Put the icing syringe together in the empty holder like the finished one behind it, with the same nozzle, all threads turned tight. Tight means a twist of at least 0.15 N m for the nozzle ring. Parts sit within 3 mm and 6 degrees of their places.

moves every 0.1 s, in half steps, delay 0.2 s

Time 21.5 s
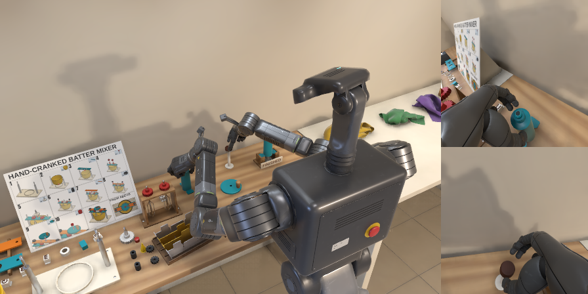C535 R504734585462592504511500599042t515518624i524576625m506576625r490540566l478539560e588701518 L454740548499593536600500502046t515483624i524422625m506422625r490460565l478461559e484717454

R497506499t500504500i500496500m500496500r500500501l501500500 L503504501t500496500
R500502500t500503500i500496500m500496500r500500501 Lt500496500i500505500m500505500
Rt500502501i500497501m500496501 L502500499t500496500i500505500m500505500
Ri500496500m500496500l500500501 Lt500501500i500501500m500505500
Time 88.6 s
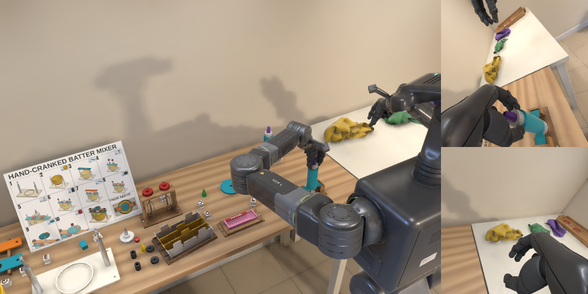C535 R643692559473595517535493593030t515524624i523569625m506569626r490540566l479539560e709690502 L584724534500600500428500431031t515473625i524430625m506423625r490460566l478461560e515671459

Lt501497499i499504499m500502500
L499498498t501491497i499507498m500505499r500500497l501499498
L499498498500508500500t501489496i499508498m500506498
L499496498500516500500r500500497l501500497
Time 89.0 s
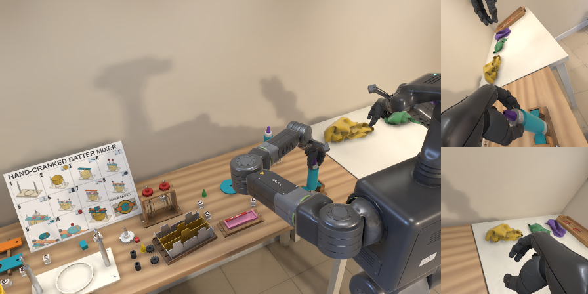C535 R642692559473595517535493593030t515524624i523569625m506569626r490540566l479539560e709690502 L585724534500600500428500431028t515470624i524429626m506425625r490460566l478461559e515671459

L499496498500518500500t502487496i499509498m500505499r500500497l500500498
L499498498500518500500t502484495i499510498m500506499r500500497l500500498
L500498496500518500500t501483495i499511498r500500497l500500498
L498498496500520500500r500500497l501499498
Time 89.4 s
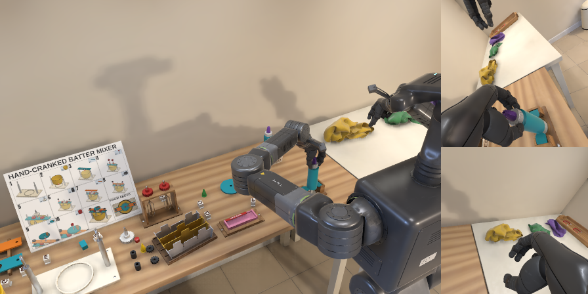C535 R643692559473595517535493593030t515524624i523569625m506569626r490540566l479539560e709690502 L584724534500600500421500439026t516469624i524430625m506427624r490460562l479460556e516672460

L498498496500520500500t500481494i498513497m500507498l500499498
L499498498500520500500t500479492i498514496m500508497r500499497l500499498e511502506
L499498498500520500500t500476491i498516496m500510497l500500498
L499496498500520500500l500499498
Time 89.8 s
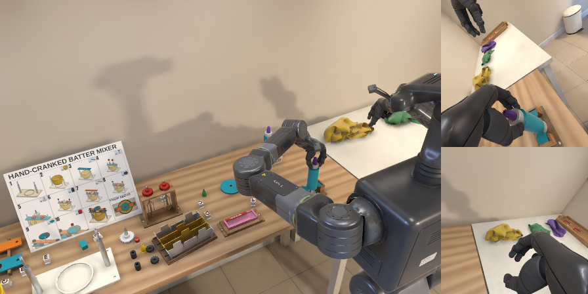C535 R643692559473595517535493593030t515524624i523569625m506569626r490540566l479539560e709690502 L585724534500600500413500450025t517468624i524430626m506427625r490460559l479459553e518674460

L498498496500518500500r499499499
L498498496500518500500t498476491m500508498
L500496496502514499500
L500498496500510500500r500498499
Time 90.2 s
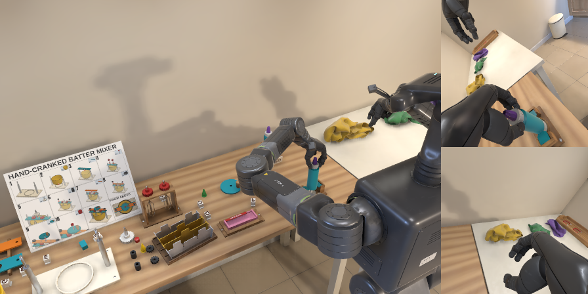C535 R643692559473595517535493593030t515524624i523569625m506569626r490540566l479539560e709690502 L585724534500600500407500463024t518468624i523430626m506428624r490459557l478458551e520674462

L498498496500508500500
L499498498500508500500
L499498498500500500500t496477491
hold
